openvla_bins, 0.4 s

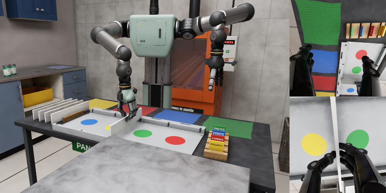R -87 103 1148, 6 97 23, 90 5 -44, 1, tips 0 -10 144, 23 9 146, 0 9 146, -23 9 146. L 343 -55 1125, -2 97 24, -46 21 -87, 126, tips 0 76 145, 23 -74 147, 0 -74 147, -23 -74 147. Base. Camera 460, 1 -97 -25

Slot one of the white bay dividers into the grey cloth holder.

128 130 129 128 128 128 0 128 128 128 128 128 128 128 128 128 128 128 128 128 128 128 128 128 128 255 128 128 128 128 128 128 128 128 128 128 128 128 128 128 128
